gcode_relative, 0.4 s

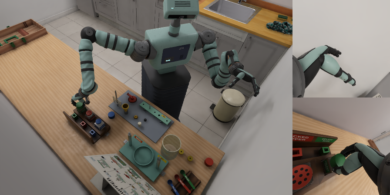R 168 -667 975, -1 0 -100, -39 -92 1, 36, tips 12 16 104, 18 65 105, 3 64 105. L 589 59 1339, 68 -72 -13, -74 -67 -11, 81, tips 13 10 103, 18 -89 104, 3 -89 105. Base. Camera 930 -497 1896, -59 21 -78, 31 95 2

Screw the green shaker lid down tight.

T1 G91 G1 X-0.5 Y-0.8 Z-0.9 A0.0 B-0.2 C-38.2 S21.3
T1 M100 (thumb) 0.2 3.0 -1.4
T1 M100 (index) 0.2 -3.8 -1.5
T1 M100 (middle) -0.1 -3.3 -1.3
T2 G91 G1 X0.2 Y0.1 Z-0.1
